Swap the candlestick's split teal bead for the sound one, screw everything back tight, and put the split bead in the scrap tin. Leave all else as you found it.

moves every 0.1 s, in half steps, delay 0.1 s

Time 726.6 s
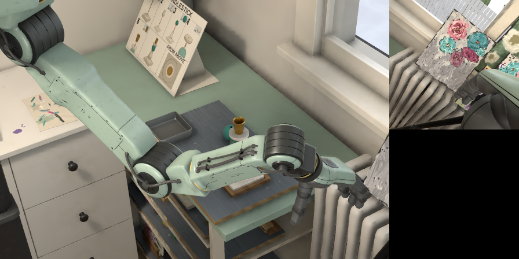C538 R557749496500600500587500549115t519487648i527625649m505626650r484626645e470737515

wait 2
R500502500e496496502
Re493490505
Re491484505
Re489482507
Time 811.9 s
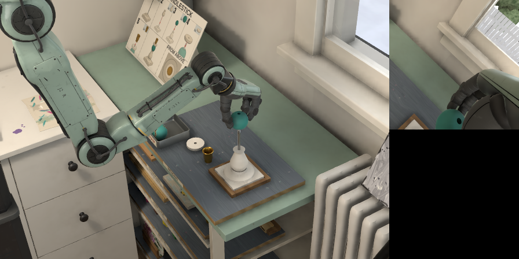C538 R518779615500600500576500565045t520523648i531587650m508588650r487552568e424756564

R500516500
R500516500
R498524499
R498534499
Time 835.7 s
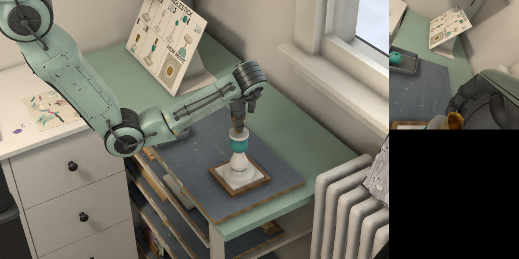C538 R518782615500600500500500600022t519535648i531576650m508577650r487548576e443750566

R499500502498580499500r500500497
R499500502500576497500t503515496r500501497
R499500502500574497500r500501497
R500500500498570499500
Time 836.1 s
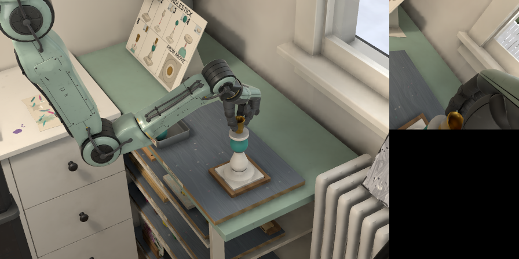C538 R518782615500600500564500577022t519535648i531576650m508576650r487549572e428755564

R502500501498568499500r500501497
R502500501498568499500
R500498500500568500500
R500500500500566500500r500502499
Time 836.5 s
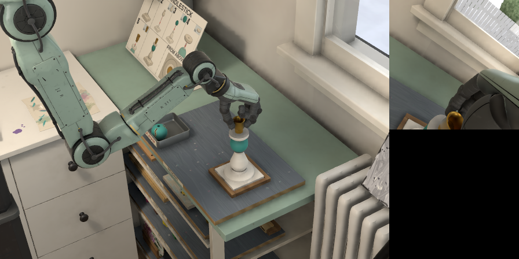C538 R518782615500600500594500535022t520535648i531576650m508576650r487550569e420757565

R500500500498566499500
R500500500498568499500
R502500501497572500500
R502500501499574502500
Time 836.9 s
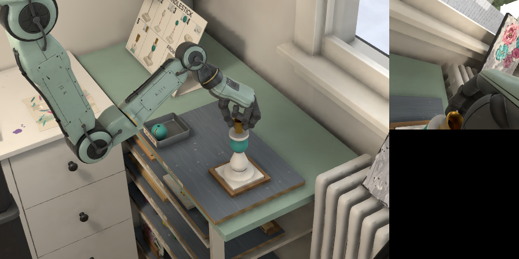C538 R518782615500600501599500484022t520535648i531576650m508576650r487552568e421757568

R502500501499578502500
R502500501499582502500
R502500501499576502500
R500498500499564502500
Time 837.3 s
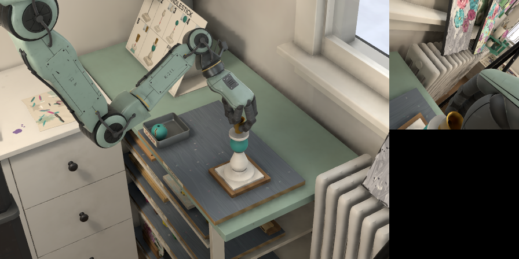C538 R518782615500600501572500430022t520535648i531576650m508576650r487552568e429753579

R501498498499538502500
hold
hold
R501500498500500500500
